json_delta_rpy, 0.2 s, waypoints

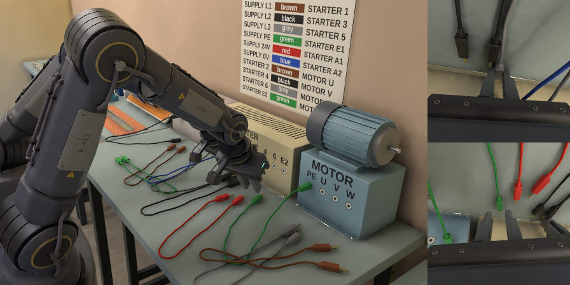R 546 -199 63, 48 17 -86, -34 94 0, 21. L 614 -31 22, 49 7 -87, -14 99 0, 12. Base. Camera 6 -831 526, 52 76 -39, 83 -56 0

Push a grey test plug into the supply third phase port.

{"right": {"position": {"x": -0.4, "y": 0.0, "z": 0.2}}, "left": {"position": {"x": -21.6, "y": -3.6, "z": 29.1}, "rotation": {"roll": -0.2, "pitch": -0.4, "yaw": -0.5}, "grip": 0.00}}
